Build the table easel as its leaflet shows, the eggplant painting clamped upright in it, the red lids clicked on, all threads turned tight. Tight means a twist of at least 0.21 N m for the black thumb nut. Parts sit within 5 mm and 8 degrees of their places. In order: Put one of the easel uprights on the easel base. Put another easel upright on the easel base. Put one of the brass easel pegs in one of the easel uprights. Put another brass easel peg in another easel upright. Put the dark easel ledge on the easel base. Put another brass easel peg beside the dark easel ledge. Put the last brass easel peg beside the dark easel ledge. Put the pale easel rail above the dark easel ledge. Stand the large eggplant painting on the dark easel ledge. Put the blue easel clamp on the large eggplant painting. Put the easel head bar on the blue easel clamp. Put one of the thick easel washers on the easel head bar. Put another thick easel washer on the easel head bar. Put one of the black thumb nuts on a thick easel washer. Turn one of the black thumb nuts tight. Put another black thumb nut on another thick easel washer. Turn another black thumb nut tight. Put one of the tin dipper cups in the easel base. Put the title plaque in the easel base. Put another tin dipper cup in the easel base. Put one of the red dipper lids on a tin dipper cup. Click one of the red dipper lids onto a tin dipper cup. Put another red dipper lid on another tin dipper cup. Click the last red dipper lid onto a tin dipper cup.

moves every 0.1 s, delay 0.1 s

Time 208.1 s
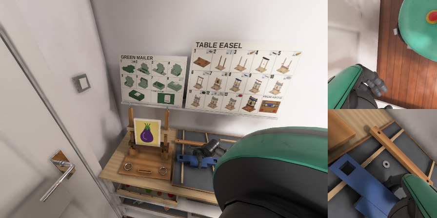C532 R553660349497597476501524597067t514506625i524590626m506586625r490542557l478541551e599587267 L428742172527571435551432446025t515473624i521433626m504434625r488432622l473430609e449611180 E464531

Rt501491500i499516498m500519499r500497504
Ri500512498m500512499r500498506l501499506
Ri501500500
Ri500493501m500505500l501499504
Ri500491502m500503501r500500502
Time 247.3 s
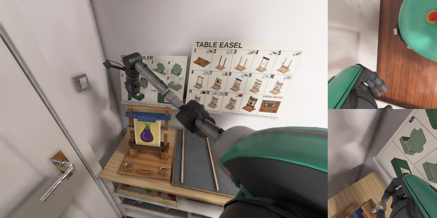C532 R453570383488595472475524594008t518530607i518561608m507545565r490542557l478541552e526559329 L428742172527571435551432446025t515473624i521433626m504434625r488432622l473430609e450611180 E464531

R500499500493502508500
R500500500495501505500
hold
R500499500499500501500
hold
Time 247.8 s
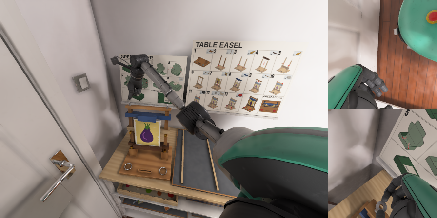C532 R452570383478590463474531592008t518530607i518561608m507545565r490542557l478541552e527559329 L428742172527571435551432446025t515473624i521433626m504434625r488432622l473430609e450611180 E464531

hold
R500502499498500499500
R501503499496500499500
R500505499494500499500
R500507499493500499500
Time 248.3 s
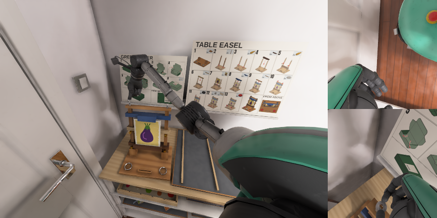C532 R453571382478589459475535590008t518530607i518561608m507545565r490542557l478541552e525558329 L428742172527571435551432446025t515473624i521433626m504434625r488432622l473430609e450611180 E464531

R500508499
R500509498498499500500
R500509498
R500509498
R500507499
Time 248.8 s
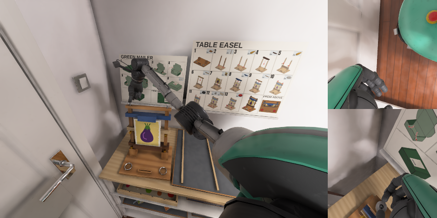C532 R452575381479586454474541588008t518531607i518561608m507545565r490542557l478541552e525560328 L428742172527571435551432446025t515473624i521433626m504434625r488432622l473430609e450611180 E464531

R500505499
hold
hold
hold
Ri500498499
Rt501500500i500499500
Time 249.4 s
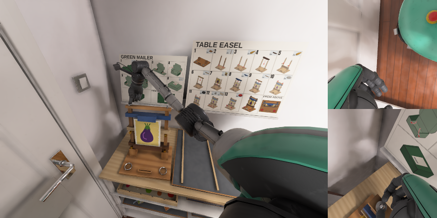C532 R453577381479586454474541588008t518531607i518561608m507545565r490542557l478541552e525561328 L428742172527571435551432446025t515473624i521433626m504434625r488432622l473430609e450611180 E464531

Rt500499500i500501500
Rt500498500i500502500
Rt500497500i500503500
Rt499494501i499507500m500499504r500500502l500499502
Rt499496500m500499506r500500504l501498503
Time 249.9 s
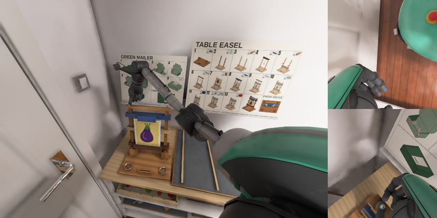C532 R453577381479586454474541588013t518527607i518565608m507545566r490541558l478541553e525561328 L428742172527571435551432446025t515473624i521433626m504434625r488432622l473430609e450611180 E464531

Rm500499507r500499503l501499505
Rt500500499m500500505r500500502
Rr500500502l500500503
Rm500500502r500500502
Rr500500502l500500502
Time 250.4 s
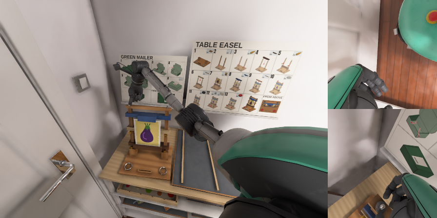C532 R452577381479586454474541588017t517525606i517569608m507544574r490541563l478539558e525561328 L428742172527571435551432446025t515473624i521433626m504434625r488432622l473430609e450611180 E464531

Rr500500502
Rr500500502
hold
R501499501t500498500i500501500r500499501
R501496502r500499501
R503492503
R506487502502501500500
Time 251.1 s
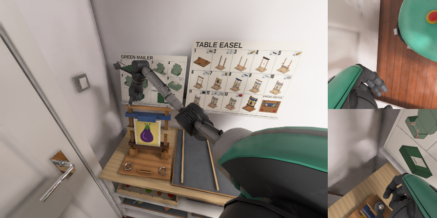C532 R453575382479586454474541588019t517523606i517570608m507544574r490540566l478539560e525560328 L428742172527571435551432446025t515473624i521433626m504434625r488432622l473430609e450611180 E464531

R513482499504501501500
R522479493507501502500e526507503
R532479485510502502500
R541482476512503502500
R548488470513502502500
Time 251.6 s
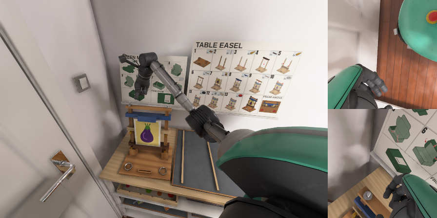C532 R467566377475592469477525594019t517523606i517570608m507544574r490540566l479539560e541566329 L428742172527571435551432446025t515473624i521433626m504434625r488432622l473430609e449611180 E464531

R552495468512502501500e566514488
R554502468510501499500e571505484
R555508470508500498500
R553513474506500497500
R549516479504500496500e553503467
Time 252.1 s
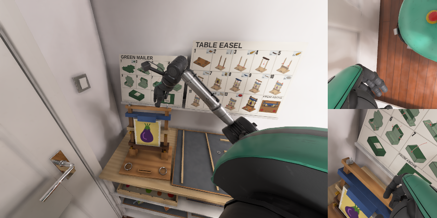C532 R495568362475596488479507598019t517523606i517570608m507544574r490540566l479539560e577570318 L428742172527571435551432446025t515473624i521433626m504434625r488432622l473430609e449611180 E464531

R546519482503499496500e541510464
R546523484502499496500e530522458
R548528486501499495500e519532453
R551531489501500494500
R552535491500500494500
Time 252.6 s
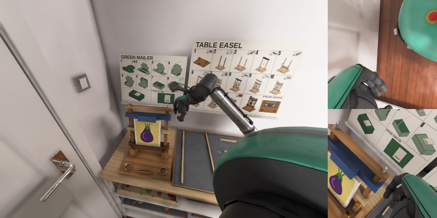C532 R521581353482598493479503598019t517523606i517570608m507544574r490540566l479539560e592583294 L428742172527571435551432446025t515473624i521433626m504434625r488432622l473430609e449611180 E464531

R552538493500500494500
R551540495500500493500
R549541498499501494500
R548542501499501495500
R547543503500500495500
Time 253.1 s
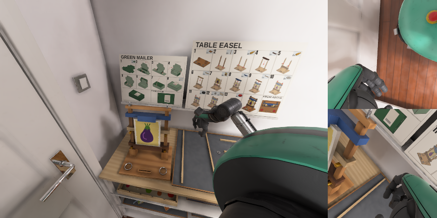C532 R548602352492599493480505598019t517523606i517570608m507544574r490540566l479539560e594592266 L428742172527571435551432446025t515473624i521433626m504434625r488432622l473430609e449611180 E464531

R545543505500500495500
R544544508501501496500
R543545510501501496500
R542545512501501497500
R540544514502502498500
